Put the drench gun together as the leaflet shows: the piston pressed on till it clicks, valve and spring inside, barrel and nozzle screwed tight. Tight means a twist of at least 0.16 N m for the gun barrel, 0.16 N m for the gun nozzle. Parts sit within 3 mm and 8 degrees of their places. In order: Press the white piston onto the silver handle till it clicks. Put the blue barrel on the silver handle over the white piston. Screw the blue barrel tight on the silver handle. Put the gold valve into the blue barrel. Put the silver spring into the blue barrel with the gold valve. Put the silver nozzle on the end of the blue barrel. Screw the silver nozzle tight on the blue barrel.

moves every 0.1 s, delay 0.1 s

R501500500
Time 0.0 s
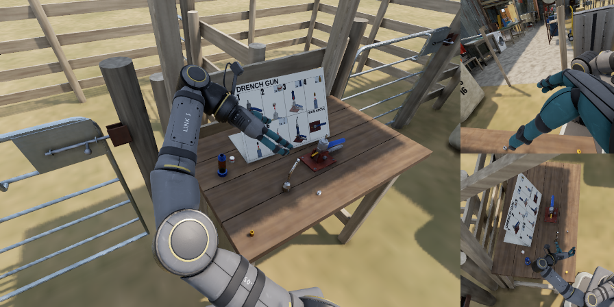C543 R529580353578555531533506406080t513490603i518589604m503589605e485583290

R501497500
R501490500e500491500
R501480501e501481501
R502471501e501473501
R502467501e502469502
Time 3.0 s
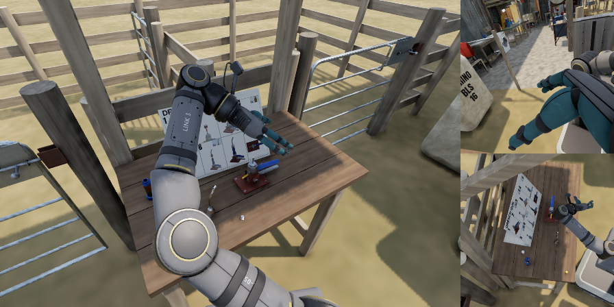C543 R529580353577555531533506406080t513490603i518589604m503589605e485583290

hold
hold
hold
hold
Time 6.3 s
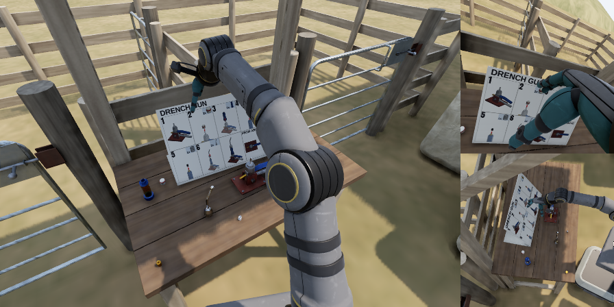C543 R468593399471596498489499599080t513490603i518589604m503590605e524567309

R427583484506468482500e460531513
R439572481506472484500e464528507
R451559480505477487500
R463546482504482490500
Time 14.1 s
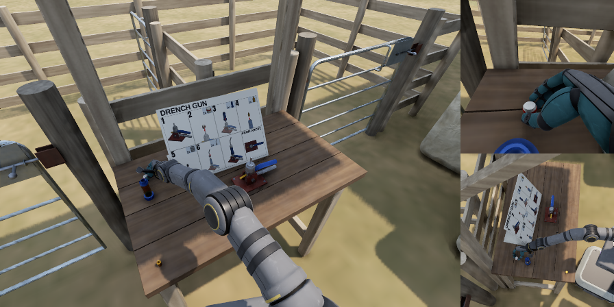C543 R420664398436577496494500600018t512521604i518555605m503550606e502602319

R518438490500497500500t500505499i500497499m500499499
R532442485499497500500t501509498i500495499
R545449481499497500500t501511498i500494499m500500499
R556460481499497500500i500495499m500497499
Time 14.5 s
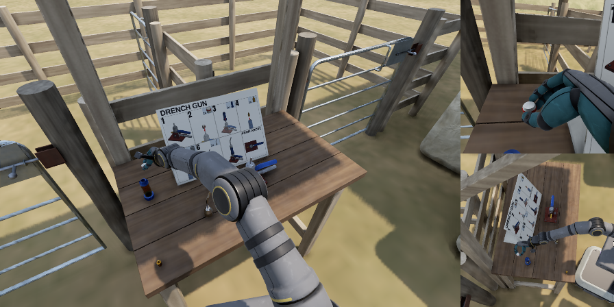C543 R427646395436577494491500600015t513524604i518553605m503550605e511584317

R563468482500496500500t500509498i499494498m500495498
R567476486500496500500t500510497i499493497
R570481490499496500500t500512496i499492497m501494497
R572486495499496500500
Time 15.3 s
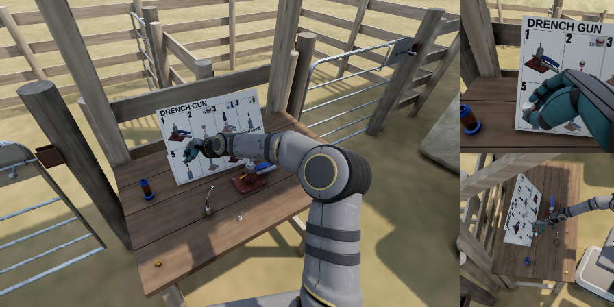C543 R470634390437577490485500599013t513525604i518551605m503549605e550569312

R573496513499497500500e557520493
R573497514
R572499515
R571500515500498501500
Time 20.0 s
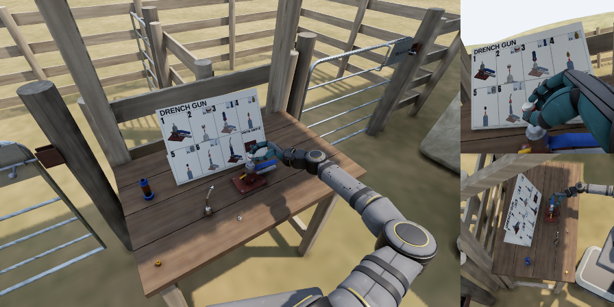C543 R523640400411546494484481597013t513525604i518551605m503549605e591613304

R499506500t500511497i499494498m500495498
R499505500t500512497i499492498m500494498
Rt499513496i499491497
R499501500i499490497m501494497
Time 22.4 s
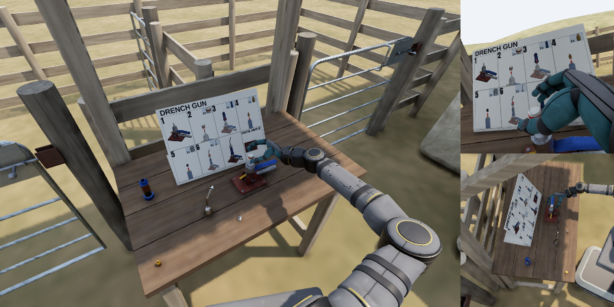C543 R518637398412547495486482597049t512508604i518570606m503569606e591609303

R439495484497507496500
R433499482496508495500
R430503481496509495500
R429505480496509495500
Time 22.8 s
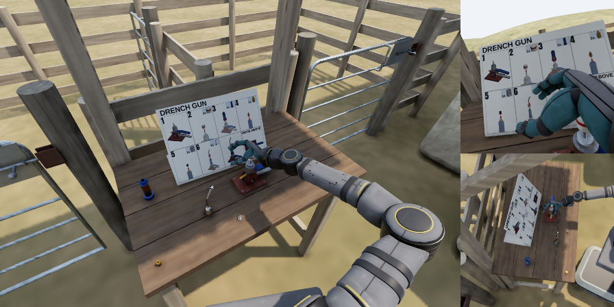C543 R495636392414551501494487599052t513507604i518571606m504572605e586598306

R429508479496510495500
R430510480495510494500
R431512480495510494500
R431514481495510494500
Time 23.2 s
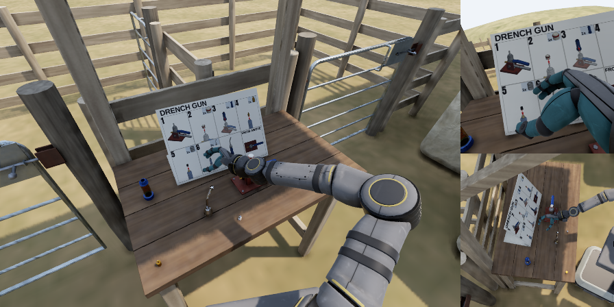C543 R476639387417556507503492600052t513507604i518571606m504572605e571584314

R432516481495510495500
R432518481495510495500
R434520482495509496500
R439521484496508496500
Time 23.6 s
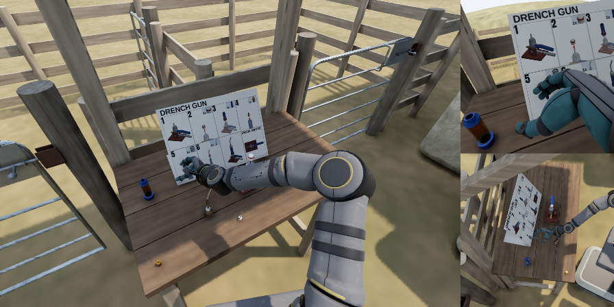C543 R452646380421561512514498599052t513507604i518571606m504572605e548577319

R446522487497506497500
R456522490498505497500
R467520494
R478516497
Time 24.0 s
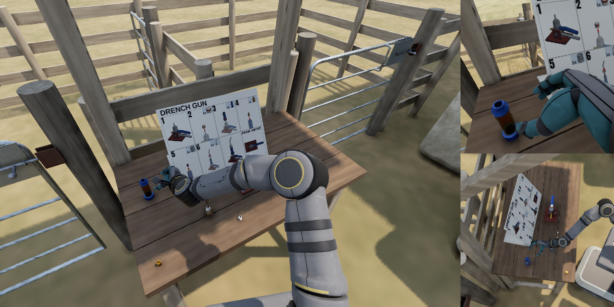C543 R439652377424563515519500598052t513507604i518571606m504572605e532581322

hold
hold
hold
hold
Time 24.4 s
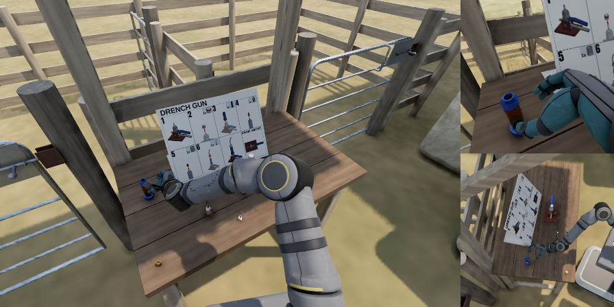C543 R436655377424563515519500598052t513507604i518571606m504572605e529583323

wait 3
R501499500
hold
hold
R494502502
R486505504
R479508505
R478508506
R481507505
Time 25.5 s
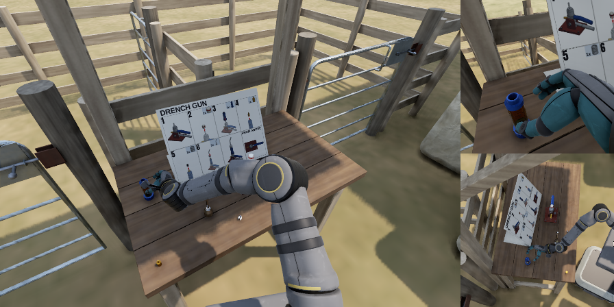C543 R431656378424563515519500598052t513507604i518571606m504572605e525586323

R486505504
R492503502
R496502501
hold
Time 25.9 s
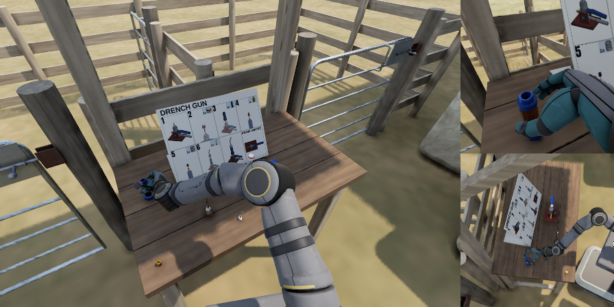C543 R427658379424563515519500598052t513507604i518571606m504572605e521589324

R500500501
hold
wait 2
R501499500499500500500t500504500i500498500m500497500
Rt500506500i500496500m500495500
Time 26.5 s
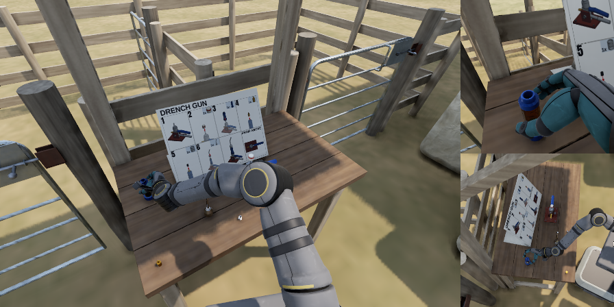C543 R426658379424563515519500598052t513507604i518571606m504572605e521589324

Rt500506500
Rt500505500i500496500m500495500
Rt500504500i500495500m500495500
Rt500504500i500495500m500495500
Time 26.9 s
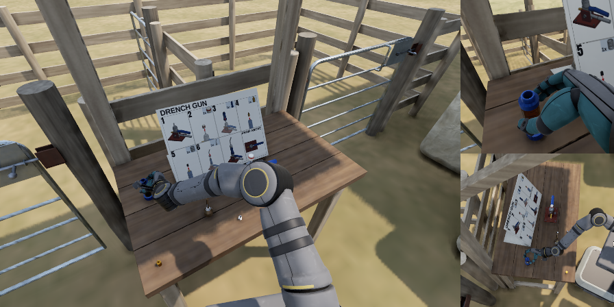C543 R426658379424564515519501598041t513513604i518567606m504566605e521589324

Rt499504500i500494500m500495500
Ri500494500m500495500
Rt500503500i500494500m500495500
Rt500503500i500494500m500495500
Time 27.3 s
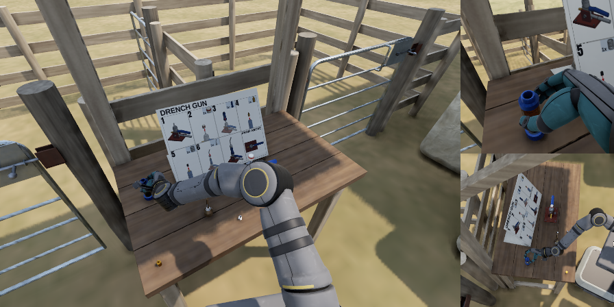C543 R426658379424564514519501598030t512517604i518560606m504560605e521589324

Rt500504500i500494500m500495500
R501498500t500504500m500495500
R506492501t501500500i500497499m500499500
R513484503500498500500t500504499i499496498m500499499
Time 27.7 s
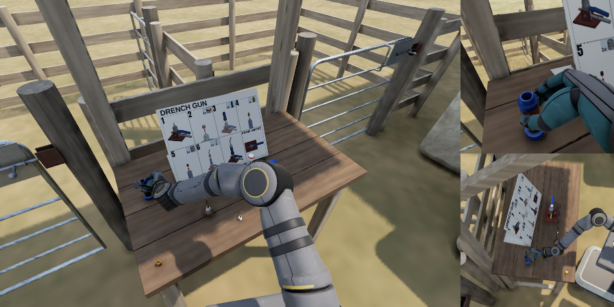C543 R426658379424564514519501598025t513518605i518556606m504555606e521588323

R526476506500495500500t501509498i499494498m500499499
R539471509500492500500t501513497i499493498m500497498
R552469512500488499500t501512498m500497499e549472491
R560468513500486499500i500492498
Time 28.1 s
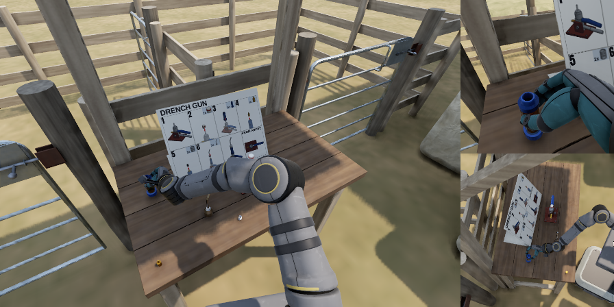C543 R434651381424564511514500599023t513519604i517555605m504555605e531581322

R564468514500484499500
R566469514500483499500m500497499
R567470515500482498500
R567471515500481498500
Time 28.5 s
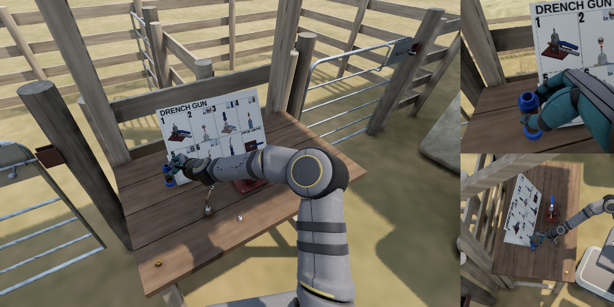C543 R454641385424565498497500600023t513519604i518555605m504555605e548575317

R567472516500481498500
R568473516500481499500
R568473516500482499500
R569474515500482499500
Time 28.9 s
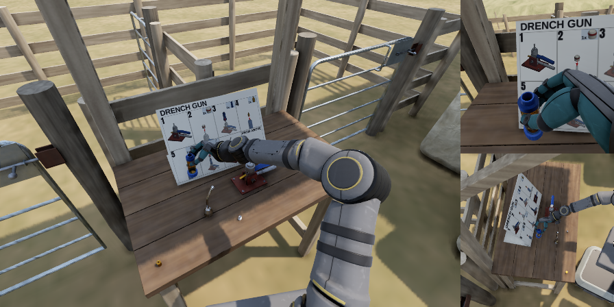C543 R475633390427566483477500597023t513519604i518555605m504555605e560574313

R569475515500483499500
R569476515500484499500
R568477515500485499500
R566479515500486499500
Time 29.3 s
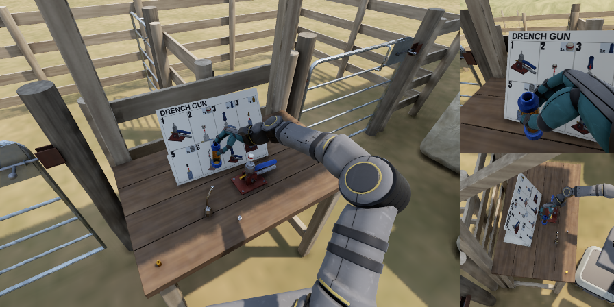C543 R499624395433567469458500591023t513519604i518555605m504555605e565578313

R560482513500488499500
R552486512500490499500
R541493509
R530499506500496500500
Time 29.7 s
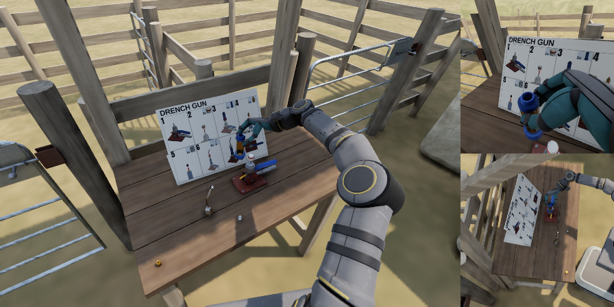C543 R515619398437568462449500586023t513519604i518555605m504555605e566585317

R519502504500498500500
hold
hold
hold
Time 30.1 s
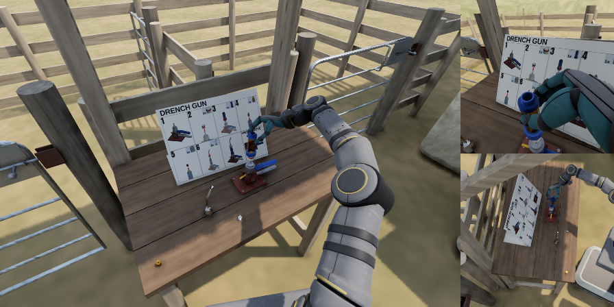C543 R521620399438568461447500585023t513519604i518555605m504555605e566588319

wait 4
R499499500t500511497
hold
hold
R500501501498500500500
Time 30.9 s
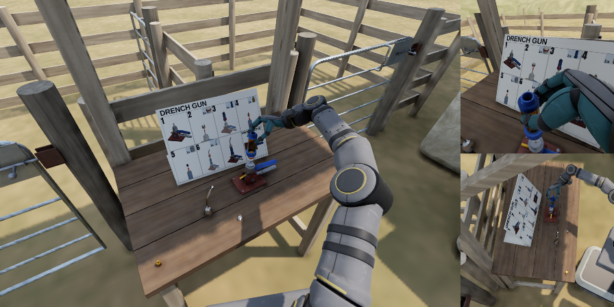C543 R521620399438568461447500585023t512519604i518555605m504555605e565588319

R500503502497500500500
R500504502496500500500
R500504502
R500504500
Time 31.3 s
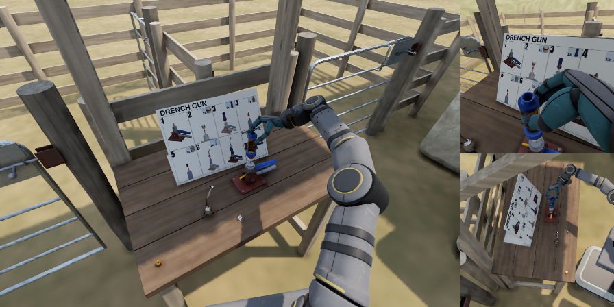C543 R521621400438567459447503585023t512519604i518555605m504555605e564589320

R500506500
R500507500
R500509500
R500512500
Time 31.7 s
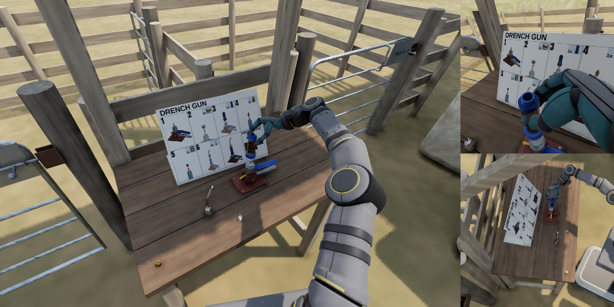C543 R521623400438567458447504584023t512519604i518555605m504555605e564590320

R501515500
R501517500
R500516500
R500514500
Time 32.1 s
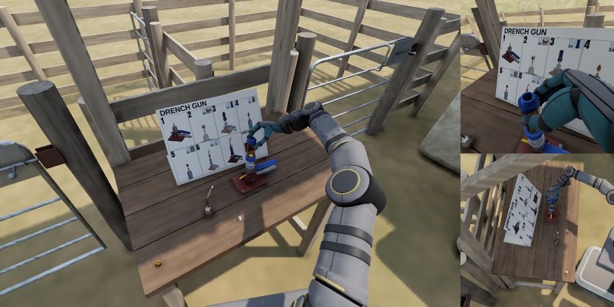C543 R521627400438567458447504584023t512519604i518555605m504555605e565592321

R500512499
R500510500
R500509500
R500507500
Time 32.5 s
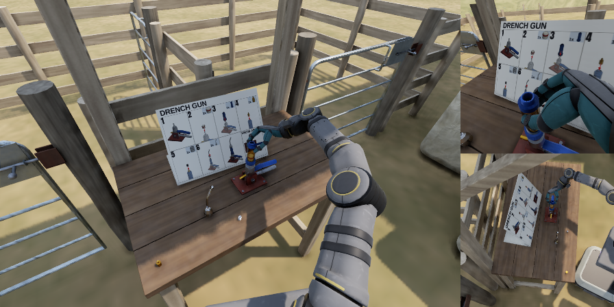C543 R521631400438567458447504584023t512519604i518555605m504555605e566593321

R500505500
R500503500
R500502500
hold
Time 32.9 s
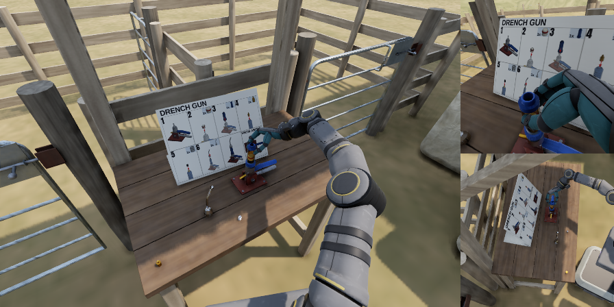C543 R521633400438567458447504584023t512519604i518555605m504555605e566593321

hold
R500501499500506500500t502513497i500491498
R501501498500513500500t502514497
R502500497500525500500
R502500496500535500500
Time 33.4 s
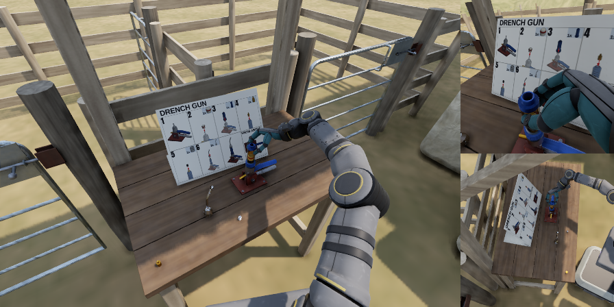C543 R521633400434567465456503590023t512519604i519555606m504555605e569589317

R502500494500546500500
R502500492500555499500
R501501491500562499500
R499502490500566499500
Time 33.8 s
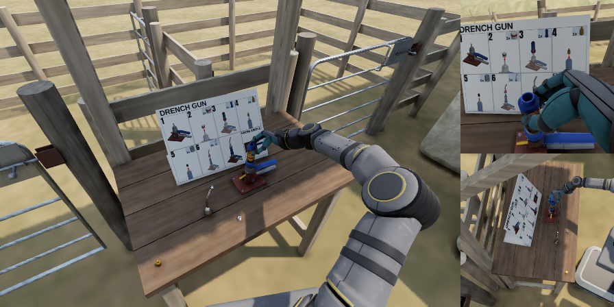C543 R521633400425566498500503600023t511519604i518554606m504555605e572572302

R498502490500568500500
R497501491500569500500
R496501492500569500500e439481511
R495500493500570499500e449501528
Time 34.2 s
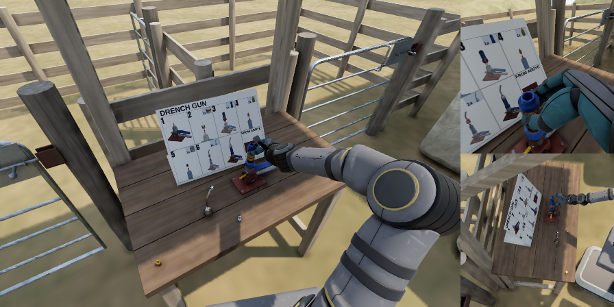C543 R522633399443566549568504574023t512519604i519555606m504555605e556559297

R493501494499569499500
R492501495498568499500t504514497i499491497
R492501496498563499500
R492501497499556499500
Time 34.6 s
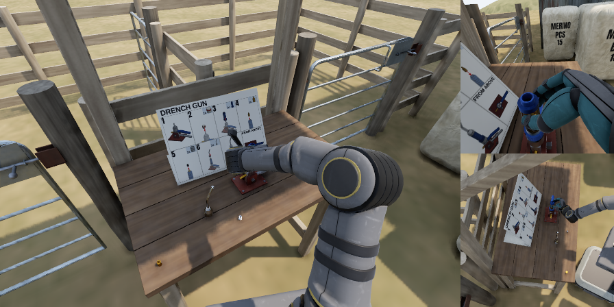C543 R522633398491566574600504508023t512518604i518554606m504554605e544567311

R493501498499545499500
R495501498500535500500
R497501498500522500500
hold
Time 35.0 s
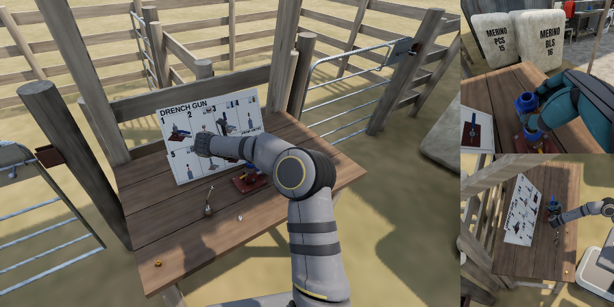C543 R521633397528567569591504460023t513518604i518554605m504554605e533578320

hold
R500500499
hold
hold
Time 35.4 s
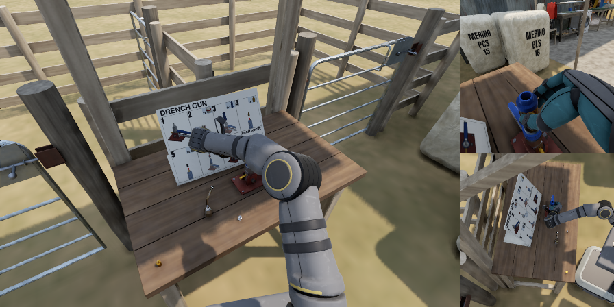C543 R521634397532567567589503454023t514518604i518554605m504553604e531580321

Rt500508499i499496499m500499500
R501500499500498500500t500499500i500499500m500499500
R501500500500493500500i500501500m500501500
R502500500500486500500t500499500i500502500m500502500
R504499500500475500500t500499500i500502500m500503500
R505498501500466500500t500498500i500503500m500504500e532467475
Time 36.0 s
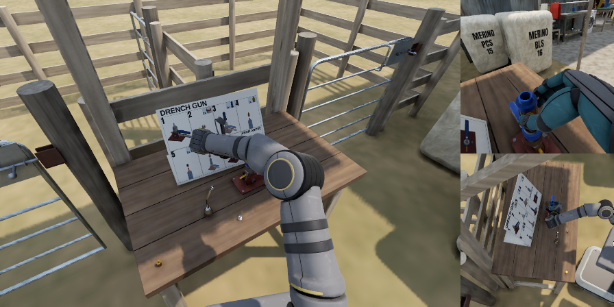C543 R521634397527567569592503461026t514516605i518556606m504555605e534576319

R507498501499455500500t499495500i500509500m500508501e539460465
R507499502499446500500t499497500m500508501e541459456
R507499503499439499500t499499500i499506500e539460449
R507500503499435499500t499501500m500503500e536468449
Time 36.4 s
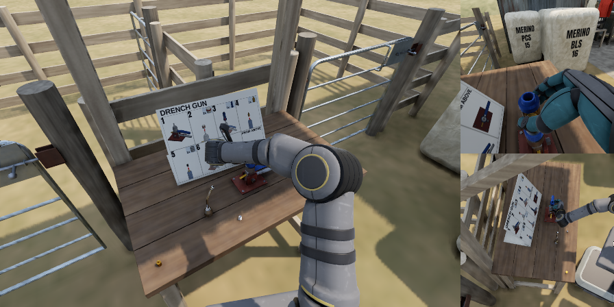C543 R521633399492567574600503509038t514513605i518564606m504562605e547564307

R506500503499433499500e536480457
R504501503498432499500e546497471
R503501503498431498500
R503500504499431498500
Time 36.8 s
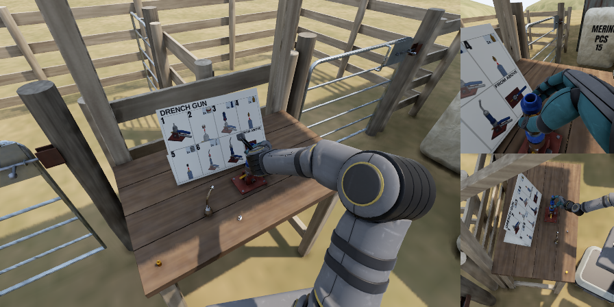C543 R521633399446568550569502572038t513514605i518565606m504564605e560560297

R504498505501432499500
R504498506501433500500
R504499506501439500500
R503501506501446500500
